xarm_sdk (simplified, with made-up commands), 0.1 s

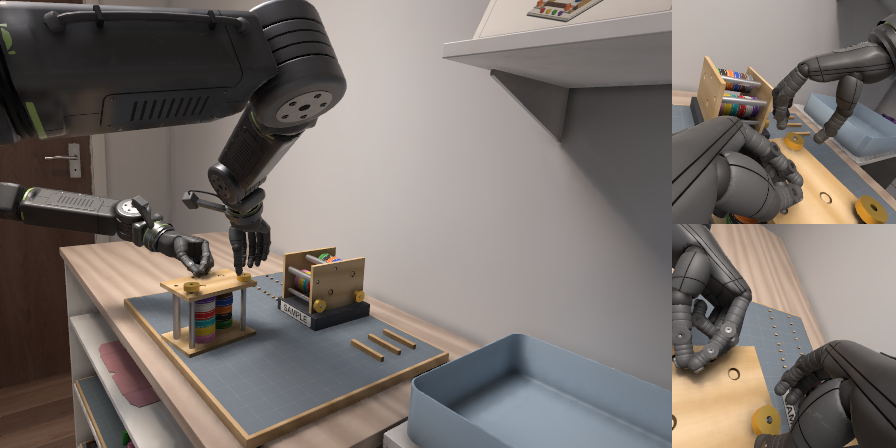R 551 19 156, 0 0 -100, 78 62 0, 35, tips 13 15 104, 18 63 105, 3 63 105, -10 63 102, -23 65 92. L 499 83 139, -33 -83 -46, -93 38 -1, 0, tips 14 -36 104, 20 -44 105, 5 -40 103, -9 -35 51, -18 -34 46. Base. Camera 52 -617 401, 75 63 -20, 65 -76 6
right.set_servo_cartesian([550.5, 18.5, 156.3, 179.8, -0.1, 128.5])
right.set_gripper_position(374)
right.move_thumb(12.6, 15.1, 104.4)
right.move_index(17.8, 63.2, 105.2)
right.move_middle(3.3, 63.2, 105.1)
right.move_ring(-10.5, 63.4, 102.2)
right.move_little(-22.9, 65.3, 92.0)
left.set_servo_cartesian([498.7, 83.3, 139.3, -178.7, -62.7, -113.2])
left.set_gripper_position(0)
left.move_thumb(14.2, -36.0, 103.7)
left.move_index(19.6, -44.0, 105.1)
left.move_middle(5.5, -40.3, 103.2)
left.move_ring(-8.6, -34.7, 50.9)
left.move_little(-17.8, -34.0, 45.9)
base.move(0.0, 0.0, 0.0)

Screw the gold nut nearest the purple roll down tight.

right.set_servo_cartesian([532.1, 19.4, 167.7, 179.9, -0.1, 123.0])
right.move_thumb(12.6, 14.5, 104.3)
right.move_index(17.9, 63.6, 105.2)
right.move_middle(3.2, 63.8, 105.1)
right.move_ring(-10.5, 63.2, 102.2)
right.move_little(-22.8, 64.8, 92.0)
left.set_servo_cartesian([497.2, 83.4, 128.5, -179.8, -62.3, -112.4])
left.move_thumb(14.4, -39.3, 102.1)
left.move_index(19.8, -42.5, 104.9)
left.move_middle(5.0, -39.6, 104.4)
left.move_ring(-8.7, -34.7, 50.7)
left.move_little(-17.4, -34.1, 45.8)
base.move(0.0, -0.1, 0.0)
